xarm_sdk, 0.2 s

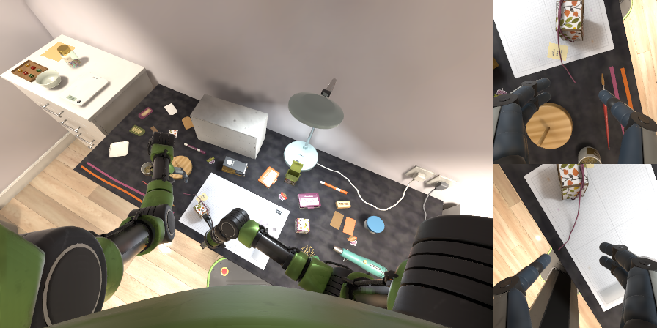R 261 118 107, 22 11 -97, 61 -79 4, 73, tips 0 -45 145, 12 44 147, -12 45 147. L 473 310 109, -15 -23 -96, -65 75 -8, 73, tips 0 45 145, 12 -45 147, -12 -45 147. Base. Head 0 62. Camera 97 1 1015, 47 0 -88, 0 -100 0
right.set_servo_cartesian([261.2, 117.8, 107.4, 177.4, -14.0, 38.3])
right.set_gripper_position(490)
right.move_thumb(0.0, -45.3, 145.3)
right.move_index(11.5, 44.4, 146.6)
right.move_middle(-11.5, 44.7, 146.6)
left.set_servo_cartesian([472.7, 310.0, 109.3, -175.3, -15.4, -140.3])
left.set_gripper_position(489)
left.move_thumb(0.0, 45.1, 145.3)
left.move_index(11.5, -44.5, 146.6)
left.move_middle(-11.5, -44.6, 146.6)
base.move(0.0, 0.0, 0.0)
head.move(0.0, 61.9)

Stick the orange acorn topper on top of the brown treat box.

right.set_servo_cartesian([285.7, 71.4, 112.8, 178.9, -11.9, 33.4])
right.set_gripper_position(424)
right.move_thumb(0.0, -40.3, 138.3)
right.move_index(11.5, 39.4, 140.6)
right.move_middle(-11.5, 39.7, 140.6)
left.set_gripper_position(490)
left.move_thumb(0.0, 45.4, 145.3)
left.move_index(11.5, -44.4, 146.1)
left.move_middle(-11.5, -44.6, 146.1)
